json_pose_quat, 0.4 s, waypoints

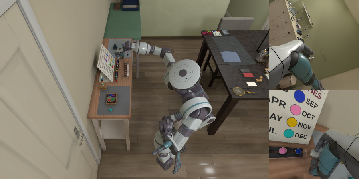R 524 -907 16, 1 -7 -100, 70 -71 6, 15, tips 24 33 133, 26 83 135, 9 54 93. L 523 553 419, 77 62 17, 61 -79 11, 119, tips 21 13 152, 30 -130 154, 6 -130 154. Base. Camera 768 845 1434, -16 -63 -76, -97 25 -1
{"right": {"position": [0.524, -0.907, 0.016], "rotation": [0.034, 0.924, 0.380, -0.006], "gripper": 0.015, "thumb": [0.024, 0.033, 0.133], "index": [0.026, 0.083, 0.135], "middle": [0.009, 0.054, 0.093]}, "left": {"position": [0.523, 0.553, 0.419], "rotation": [0.214, -0.594, -0.247, -0.735], "gripper": 0.119, "thumb": [0.021, 0.013, 0.152], "index": [0.030, -0.130, 0.154], "middle": [0.006, -0.130, 0.154]}, "base": [0.000, 0.000, 0.000]}

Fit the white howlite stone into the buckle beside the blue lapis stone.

{"right": {"position": [0.526, -0.911, 0.011], "rotation": [0.036, 0.924, 0.380, -0.007], "gripper": 0.016, "index": [0.025, 0.083, 0.135]}}
